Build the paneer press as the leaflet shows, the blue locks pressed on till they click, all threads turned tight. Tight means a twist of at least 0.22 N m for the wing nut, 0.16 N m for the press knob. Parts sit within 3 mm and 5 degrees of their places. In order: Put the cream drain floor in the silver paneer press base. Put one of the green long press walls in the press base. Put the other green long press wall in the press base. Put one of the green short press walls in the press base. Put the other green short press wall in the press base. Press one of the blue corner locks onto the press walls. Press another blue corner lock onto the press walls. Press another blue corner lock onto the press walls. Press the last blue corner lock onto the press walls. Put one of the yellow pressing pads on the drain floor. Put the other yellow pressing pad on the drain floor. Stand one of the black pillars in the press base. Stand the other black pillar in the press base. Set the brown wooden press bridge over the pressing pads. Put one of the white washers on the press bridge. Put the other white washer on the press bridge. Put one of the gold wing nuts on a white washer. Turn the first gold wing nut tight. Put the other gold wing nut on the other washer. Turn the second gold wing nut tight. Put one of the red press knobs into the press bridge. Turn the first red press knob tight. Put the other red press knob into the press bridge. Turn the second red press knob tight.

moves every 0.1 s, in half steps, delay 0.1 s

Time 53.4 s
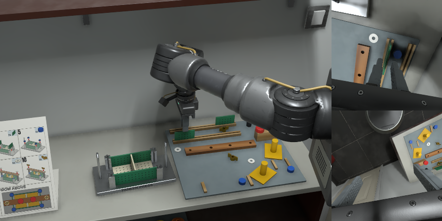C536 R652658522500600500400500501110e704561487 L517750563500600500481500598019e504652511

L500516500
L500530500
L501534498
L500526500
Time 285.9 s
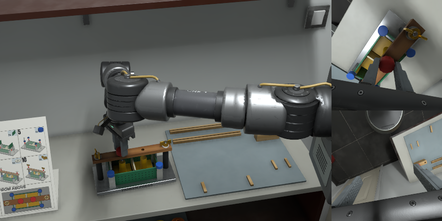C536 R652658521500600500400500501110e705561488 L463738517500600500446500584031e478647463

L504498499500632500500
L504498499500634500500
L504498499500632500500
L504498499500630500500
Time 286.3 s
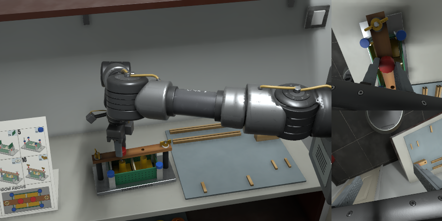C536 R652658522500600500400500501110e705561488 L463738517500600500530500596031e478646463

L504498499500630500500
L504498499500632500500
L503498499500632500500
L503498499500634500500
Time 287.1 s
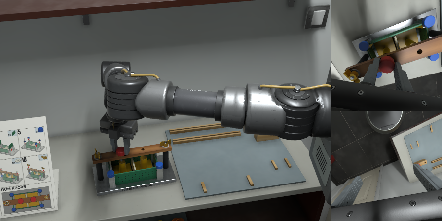C536 R652658522500600500400500501110e705561488 L463738517500600500590500457031e478646463

L503498499500560500500
hold
L503498499500504500500
hold
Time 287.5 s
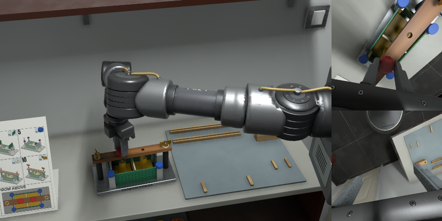C536 R652658522500600500400500501110e705561488 L463738517500600500560500420031e478645464

hold
L502498501500546500500
L500498500500584500500
L500498500502576501500
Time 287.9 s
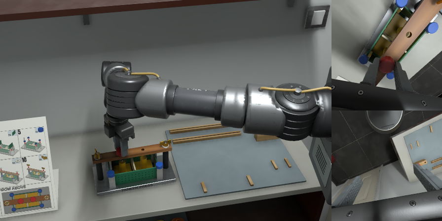C536 R652658522500600500400500501110e705561488 L463738517500600500554500416031e478645464

L500498500502538501500
hold
hold
hold
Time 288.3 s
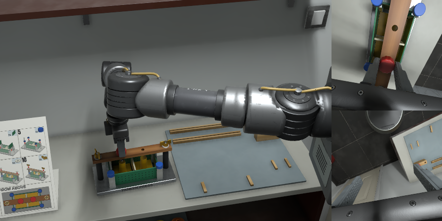C536 R652658522500600500400500501110e705561488 L463738517500600500522500402031e478646464

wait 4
L500496500500500500510
hold
hold
hold
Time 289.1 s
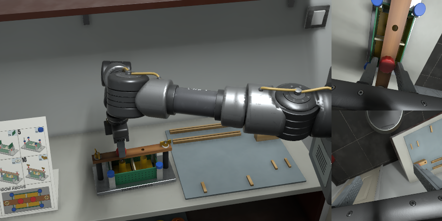C536 R652658522500600500400500501110e705561488 L463738517500600500522500402041e478645464

L500500500500474500500
L500500500500430500500
L500500500500392500500
L500500500500376500500
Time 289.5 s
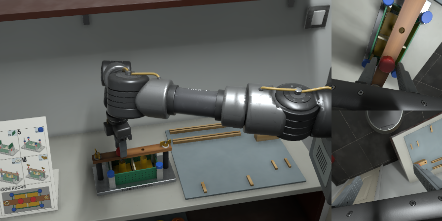C536 R652658522500600500400500501110e705561488 L463738517500600500548500412041e478646464

L500500500500398500460
L500500500500442500500
hold
hold
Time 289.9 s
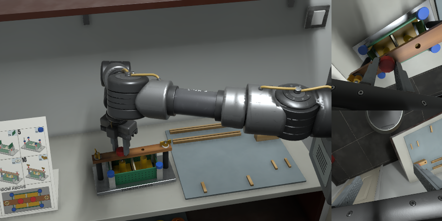C536 R652658521500600500400500501110e705561488 L463738517501600500587500451031e478646464

hold
hold
L500498500499524502500
L500498500501568503500
L500498500502584501500
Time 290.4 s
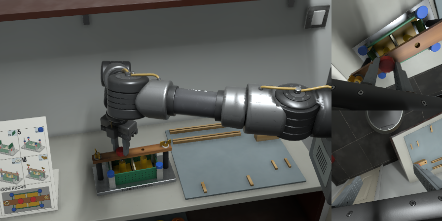C536 R652658522500600500400500501110e705561488 L463738517500600500578500438031e478646464

L500498500502558501500
hold
hold
hold
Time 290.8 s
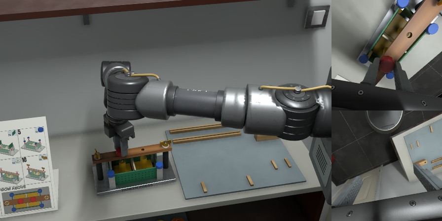C536 R652658522500600500400500501110e705561488 L463738517500600500561500420031e478646463

L500498500500544500500
L500498500500580500500
L500500500502572501500
L500500500499536502500
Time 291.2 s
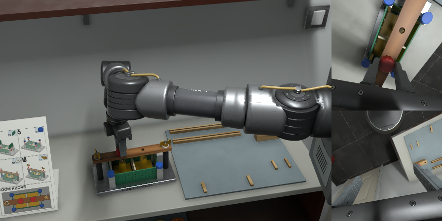C536 R652658521500600500400500501110e705561488 L463738517500600500535500406032e478646463

L500502500500512500500
hold
hold
hold
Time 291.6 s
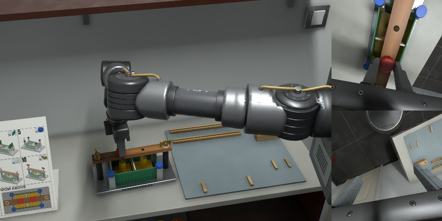C536 R652658521500600500400500501110e705561488 L463738517500600500527500404031e478646463

L500502500499500502512
L500498500499498502500
L500484500
L504468501500498500500
L517464506500490500500
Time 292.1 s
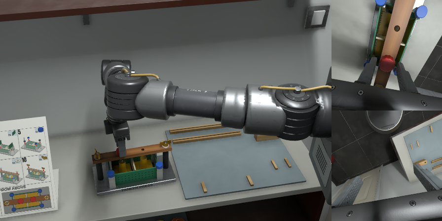C536 R652658522500600500400500501110e705561488 L463735518500600500528500404043e478646463

L538470513500480500500
L569480526500462500500
L597486538500446500500
L618492545501434498500
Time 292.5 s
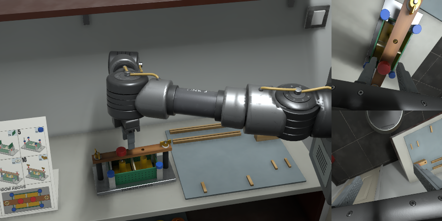C536 R652658521500600500400500501110e705561488 L472731521500600500543500410043e478645463

L627494548501428498500
Re498500499 L634496548501426498500e519490568
L635498549500424500500e525490581
L633500550500424500500e533480588
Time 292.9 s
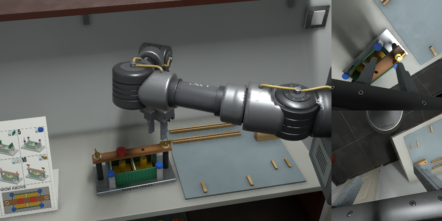C536 R652658522500600500400500501110e705561488 L496730530500600500579500439043e480644472

L633504550499424497500e544474598
L631514550501424498500e552482601
L631524550500424500505e558500602
L632536548500424500500e568516604
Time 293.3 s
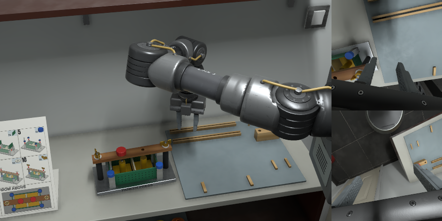C536 R652658522500600500400500501110e705561488 L524733540499600500599501490047e491641496

L633536550501426498500
L633536550501426498500
L635534551501424498500
L634532548500424500500
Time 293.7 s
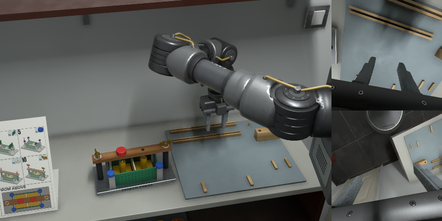C536 R652658522500600500400500501110e705561488 L546739549500600500595500532048e503644510

L634528548500424500500
L633524550500426500500
L634520548502424501500e618516564
L632518548502424501500e624506558
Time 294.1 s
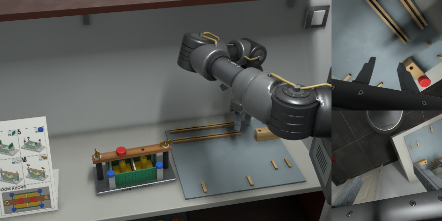C536 R652658522500600500400500501110e705561488 L571744558500600499568501573048e523651526

L629514549502426501500e625508548
L612514543501436498500e612520537
L592512534501448498500
L560510523500464500500
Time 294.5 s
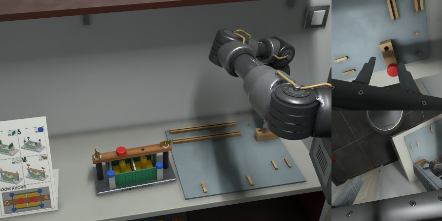C536 R653658522500600500400500501110e705561488 L595747567500600500529500596048e546654536

L538508513500478500500
L517504506
L506502502
hold
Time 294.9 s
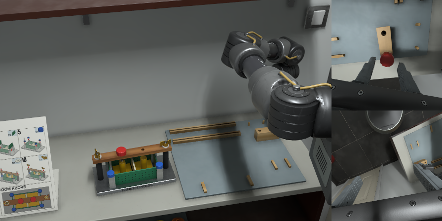C536 R652658522500600500400500501110e705561488 L602749569500600499516501599048e556656537

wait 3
L500500500
hold
hold
L500516500
L500530500
L500534500
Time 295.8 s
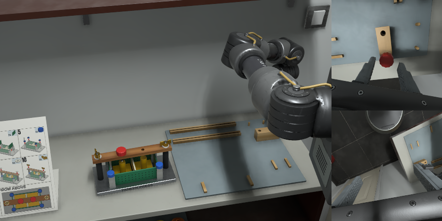C536 R652658521500600500400500501110e705561488 L601750570500600500516500599048e556657537

L500524500
L498512499
hold
hold
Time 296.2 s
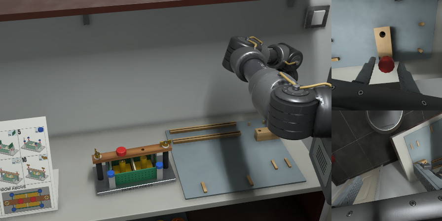C536 R652658522500600500400500501110e705561488 L601755570500600500516500599048e557660537

L501500498502500501460
L500500500502500501460
L500500500500500500460
L500500500500498500490
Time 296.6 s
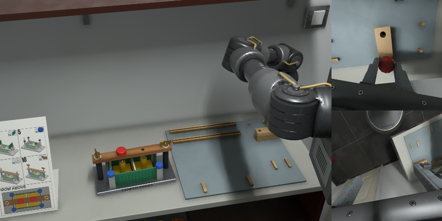C536 R652658522500600500400500501110e705561488 L601755569500600500516500599031e557660537

L500500500500500500490
L500500500500500500490
L500500500
hold
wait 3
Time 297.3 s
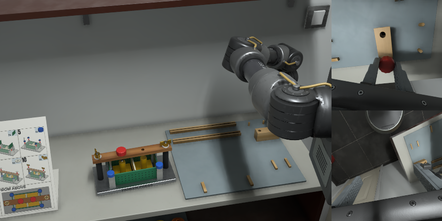C536 R652658522500600500400500501110e705561488 L601755570500600500516500599031e557660537

L500484500
L500466500
L500444500e489456502
L498434499500498500500e492438506
L482444496500486500500e478440501
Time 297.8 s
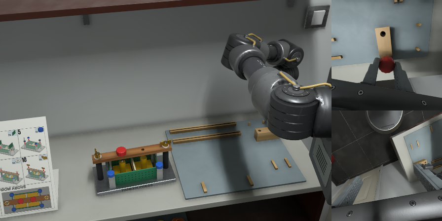C536 R652658522500600500400500501110e705561488 L601749570500600500515500599031e556657537

L461466491500472500500e461454495
L427482485498448499500e432476487
Re502498501 L396484481498430499500e407478476
L372482479500418500500e389476466
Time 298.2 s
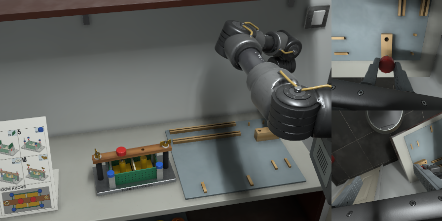C536 R653658522500600500400500501110e705561488 L595741568500600500499500600031e549647537

L361480473500416500500e378482454
L359480473500416500500e379490446
L360480471500416500500e386488437
L357478472500416500500e396474432
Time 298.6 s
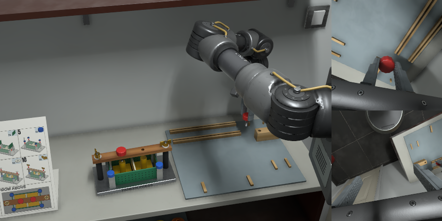C536 R652658522500600500400500501110e705561488 L570738564500600500447500585031e527644528

L359480468498416499500e404476429
L359480468498416499500e410486424
L359480466500416500500e415492420
L360478464499416502500
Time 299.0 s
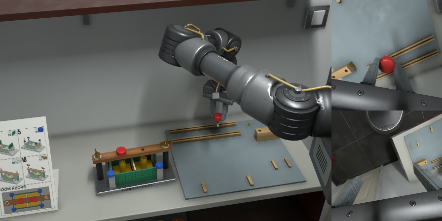C536 R652658522500600500400500501110e705561488 L543734558500600500410500544031e508641515

L359480460499416502500
L363480457500416500500e438490417
L364482453500416500500e444488417
L368482448500418500500e450492417
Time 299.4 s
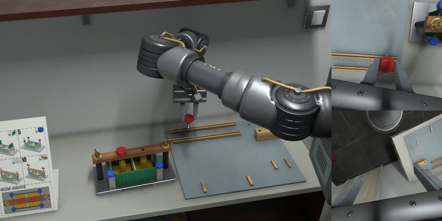C536 R652658522500600500400500501110e705561488 L513730550500600500401500483031e491639495

L371486438499416502500e452506413
L377488426499416502500e457510411
L391490416499418502500
L420494413500424500500
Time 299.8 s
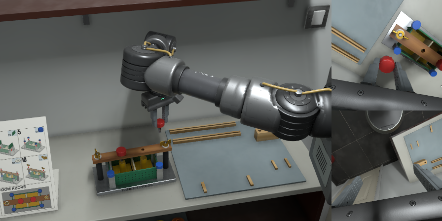C536 R652658522500600500400500501110e705561488 L492727539500600500421500439031e484640483

L452498418500434500500
L482500437500452500500
L497502461499470502500
L504502482499486502500
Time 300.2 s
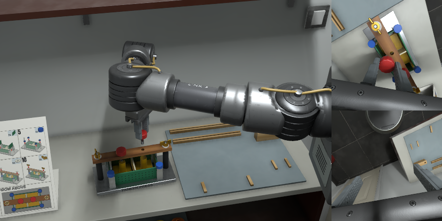C536 R652658521500600500400500501110e705561488 L480727524500600500455500411031e479642466

hold
hold
hold
L501500498
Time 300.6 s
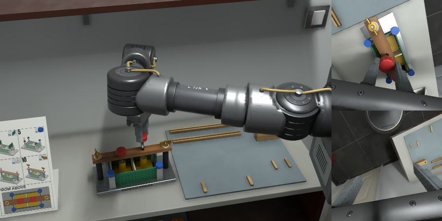C536 R652658522500600500400500501110e705561488 L480727522499600500460500408031e478643464

L501504498
L503510499
L502516501
L502518501
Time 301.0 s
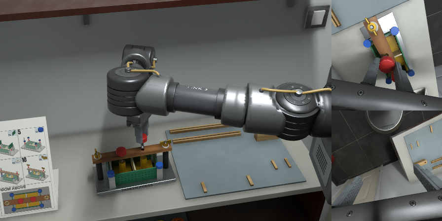C536 R652658521500600500400500501110e705561488 L481728522499600500460500408031e478643464

L500512500
L501506498
hold
hold
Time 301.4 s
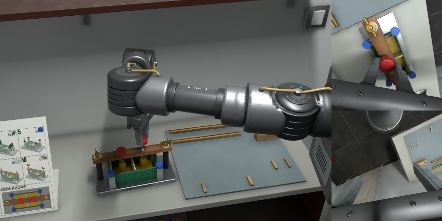C536 R652658522500600500400500501110e705561488 L481731522499600500460500408031e478644465

hold
L500508500
L500516500
L500526500
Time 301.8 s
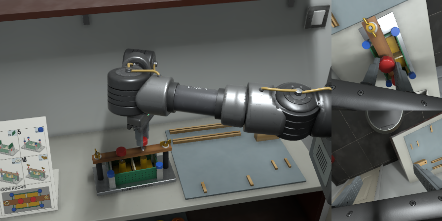C536 R652658522500600500400500501110e705561488 L481732522499600500460500408031e478644465

L500530500
L500526500
L500518500501508498500
L500508500501548498500
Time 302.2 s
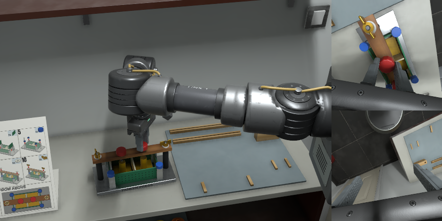C536 R652658522500600500400500501110e705561488 L481737522499600500460500408031e479645466

L500502500500596500500
L500502500500628500500
Re500502500 L500502500500638500500e500494500
L500502500500638500500
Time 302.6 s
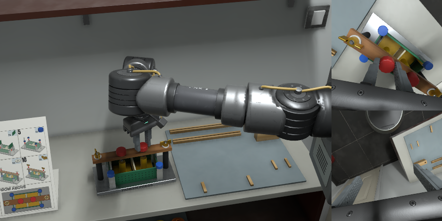C536 R652658521500600500400500501110e705561488 L481737522500600500415500448031e479645466

L498502499500640500500
L498502499500638500500
L498502499500638500500
L498502499500640500500
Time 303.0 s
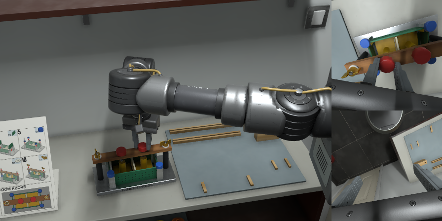C536 R652658521500600500400500501110e705561488 L480737522500600500406500534031e479644466

L497502501500640500500e501494503
L497502501500638500500
L499502502499638502500
L499502502499638502500
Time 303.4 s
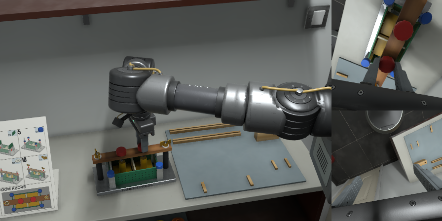C536 R653658521500600500400500501110e705561489 L480737522500600500469500595031e479644466

Re500502500 L499502502500636500500e501494503
L499502502500638500500
L499502502500638500500
L499502502500638500500
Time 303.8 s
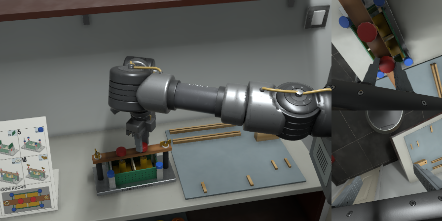C536 R652658521500600500400500501110e705561489 L480737522500600500555500584031e479643467

L499502502500638500500
L499502502500638500500
L499502502500636500500
L501502503500638500500
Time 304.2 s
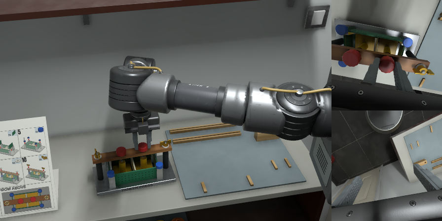C536 R652658521500600500400500501110e705561489 L480737522500600500600500509031e479643467

L501502503502638501500
L502502501500638500500
L502502501500638500500
L500502500500638500500
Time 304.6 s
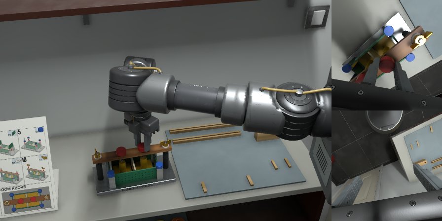C536 R652658521500600500400500501110e705561489 L481737522500600500569500428031e479643467

L500502500500630500500
L500502500500588500500
L500502500500542500500
hold
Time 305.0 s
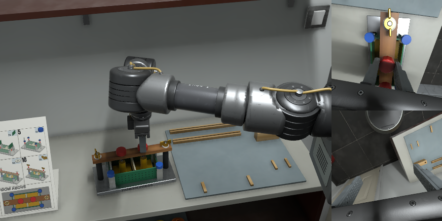C536 R652658521500600500400500501110e705561489 L481738522500600500505500400031e479643467

hold
hold
L502502501500500500510
hold
hold
